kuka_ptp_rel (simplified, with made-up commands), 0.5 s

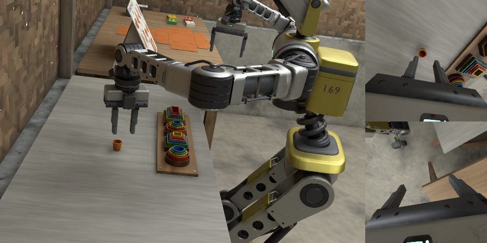R joints 123 96 -101 127 -79 110 -57, 279 -391 170, 0 0 -100, 100 -1 0, 110. L joints 92 55 -94 95 -89 87 -19, 469 282 68, -1 0 -100, -86 -50 1, 38. Torso joints 333. Base. Camera 158 1306 581, 13 -91 -40, -97 -21 14

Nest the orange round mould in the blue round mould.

R: PTP_REL {A1 -0.05, A2 -0.01, A3 -0.06, A4 -0.04, A5 -0.06, A6 -0.07, A7 -0.05}
L: PTP_REL {A1 -1.57, A2 -1.81, A3 -0.39, A4 -3.19, A5 -0.77, A6 -1.59, A7 -1.32}
